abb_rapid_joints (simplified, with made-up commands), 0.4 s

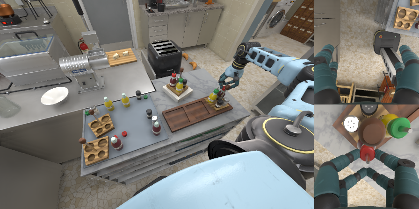R joints 78 90 -89 66 -85 79 115, 363 -659 129, 0 0 -100, 76 65 1, 18, tips 20 -16 129, 19 18 130, -19 4 126, -19 -5 126. L joints 10 120 7 116 -56 92 -64, 357 359 357, 0 0 -100, 0 -100 0, 112, tips 19 66 131, 19 -66 131, -19 -66 131, -19 66 131. Torso joints 801. Base. Head -30 52. Camera 117 -38 614, 53 -31 -79, -50 -87 0
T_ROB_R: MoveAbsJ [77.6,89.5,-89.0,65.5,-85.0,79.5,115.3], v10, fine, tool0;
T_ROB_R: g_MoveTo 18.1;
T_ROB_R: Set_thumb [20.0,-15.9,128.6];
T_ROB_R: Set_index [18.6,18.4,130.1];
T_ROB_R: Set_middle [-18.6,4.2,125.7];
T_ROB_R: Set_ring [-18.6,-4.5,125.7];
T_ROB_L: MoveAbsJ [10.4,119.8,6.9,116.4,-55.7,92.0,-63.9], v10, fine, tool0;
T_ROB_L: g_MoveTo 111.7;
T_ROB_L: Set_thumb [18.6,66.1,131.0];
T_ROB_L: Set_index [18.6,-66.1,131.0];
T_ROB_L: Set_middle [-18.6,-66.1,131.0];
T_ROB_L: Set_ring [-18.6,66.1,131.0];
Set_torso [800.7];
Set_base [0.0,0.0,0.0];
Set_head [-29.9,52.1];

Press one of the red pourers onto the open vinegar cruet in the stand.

T_ROB_R: MoveAbsJ [77.8,89.5,-88.8,65.6,-85.4,79.9,115.4], v10, fine, tool0;
T_ROB_R: g_MoveTo 16.7;
T_ROB_R: Set_thumb [19.9,-18.0,128.7];
T_ROB_R: Set_index [18.6,20.8,130.3];
T_ROB_R: Set_middle [-18.6,6.4,125.8];
T_ROB_R: Set_ring [-18.6,-6.8,125.8];
Set_head [-29.8,52.0];
